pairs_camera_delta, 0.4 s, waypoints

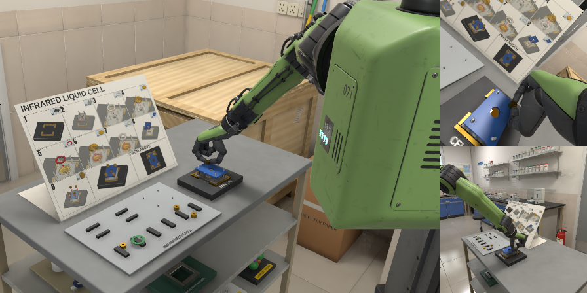R -36 52 1332, -7 90 42, -88 -25 39, 2, tips 15 35 106, 19 58 107, 7 44 75, -10 40 66. Base. Camera 658, 7 -90 -42

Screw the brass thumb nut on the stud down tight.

position x=-1 y=+1 z=-1 rotation rx=-0.1 ry=+0.0 rz=+0.0 grip=+6 thumb thumb_x=+4 thumb_y=-4 thumb_z=+0 index index_x=-2 index_y=+5 index_z=+0 middle middle_x=+0 middle_y=+0 middle_z=+0 ring ring_x=+0 ring_y=+0 ring_z=+0
